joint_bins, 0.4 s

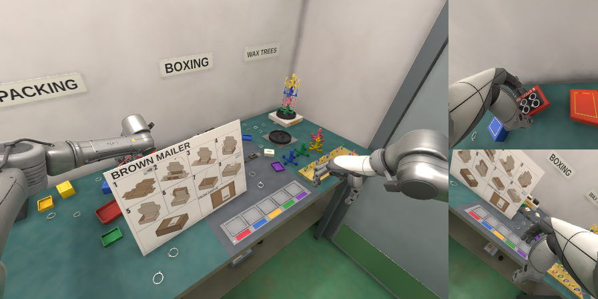R joints 54 78 -58 127 74 -48 17, 580 -238 992, 1 1 -100, 66 75 2, 75, tips 11 5 134, 25 97 136, 7 97 135, -11 43 71. L joints 63 56 -78 71 51 -84 117, 739 521 876, 1 2 -100, -16 -99 -2, 51, tips 13 -17 134, 26 -84 135, 7 -84 135, -11 -45 61. Torso joints 733. Base. Head 9 37. Camera 143 13 1446, 79 12 -60, 15 -99 0

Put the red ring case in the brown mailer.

128 128 128 128 128 128 128 185 128 128 128 128 128 128 128 128 128 128 128 128 135 135 135 137 131 116 123 88 128 128 128 128 128 128 128 128 128 128 128 128 128 128 128 128 128 128
